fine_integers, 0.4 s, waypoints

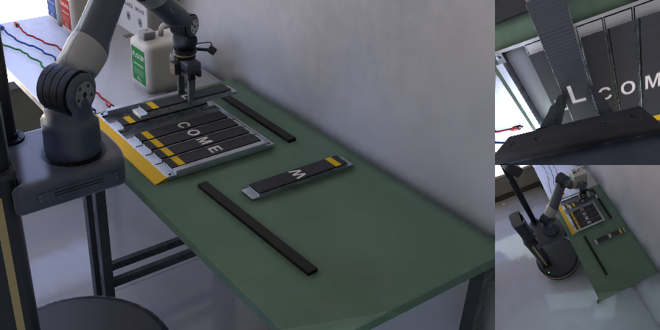R 508 196 91, 0 0 -100, -1 -100 0, 49. Base. Camera -513 -1577 1026, 50 71 -50, 82 -57 2
50751,19646,9123,31403,-164,-45,4940,0,0,0

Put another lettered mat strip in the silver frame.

49174,19645,8348,31413,-167,73,3966,1,3,0
